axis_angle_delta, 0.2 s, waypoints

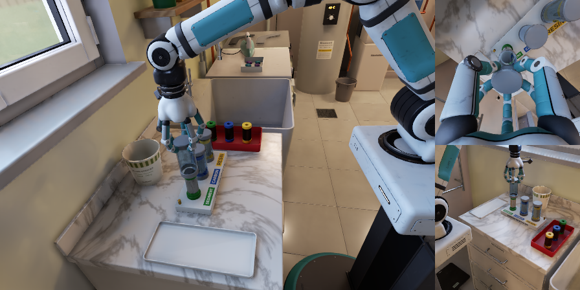R 662 -5 249, 0 0 -100, -98 19 0, 50, tips 0 -33 146, 31 -10 145, 19 26 145, -20 27 145, -32 -10 146. Base. Camera 479 557 650, 12 -80 -59, -99 -9 -8

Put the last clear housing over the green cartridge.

position: 0.0 0.0 -4.0; rotation: 0.05 -0.94 -0.34 0.1; gripper: 3.5; thumb: 0.0 3.1 -1.7; index: -3.9 1.3 -2.6; middle: -2.5 -3.4 -2.8; ring: 2.5 -3.5 -2.8; little: 4.2 1.1 -2.8
